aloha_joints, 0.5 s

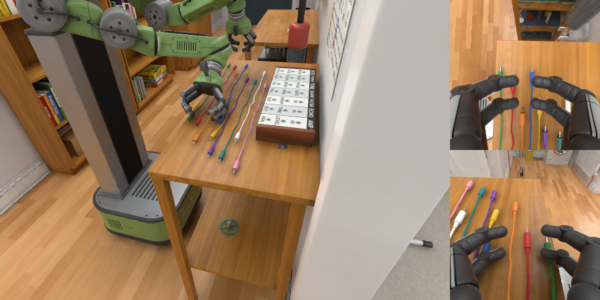R joints -36 -15 70 23 73 148 -32, 408 -172 785, -2 -84 -54, -100 -2 5, 44, tips 18 -30 131, 18 29 131, -18 30 129, -18 -37 131. L joints -3 -29 67 74 31 -146 -128, 429 285 848, 0 43 -90, 100 0 0, 16, tips 18 16 130, 18 -16 130, -18 -16 130, -18 16 130. Torso joints 661. Base. Camera 689 -800 1183, -25 75 -61, 96 28 -4
[-0.060, -0.498, 1.175, 1.289, 0.545, -2.551, -2.237, 0.13, 0.018, 0.016, 0.130, 0.018, -0.016, 0.130, -0.018, -0.016, 0.130, -0.018, 0.016, 0.130, -0.621, -0.259, 1.218, 0.405, 1.274, 2.575, -0.552, 0.35, 0.018, -0.030, 0.131, 0.018, 0.029, 0.131, -0.018, 0.030, 0.129, -0.018, -0.037, 0.131, 0.661, 0.000, 0.000, 0.000]

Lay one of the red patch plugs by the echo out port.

[-0.060, -0.500, 1.177, 1.290, 0.546, -2.552, -2.236, 0.13, 0.018, 0.016, 0.130, 0.018, -0.016, 0.131, -0.018, -0.016, 0.131, -0.018, 0.016, 0.131, -0.627, -0.268, 1.219, 0.401, 1.270, 2.584, -0.546, 0.38, 0.018, -0.032, 0.131, 0.018, 0.032, 0.131, -0.018, 0.041, 0.132, -0.018, -0.033, 0.130, 0.661, 0.000, 0.000, 0.000]
